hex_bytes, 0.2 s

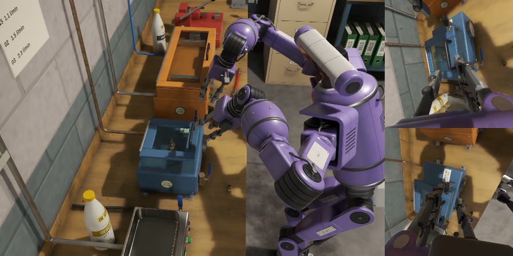R 54 874 1159, -36 93 2, 92 36 -12, 38. L 40 877 974, -55 78 31, 81 59 -5, 38. Camera 1193, -1 67 74, 100 1 0

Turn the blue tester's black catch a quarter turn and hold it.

7F67E388B8158417ECB4280582C86D7CE80586DB33
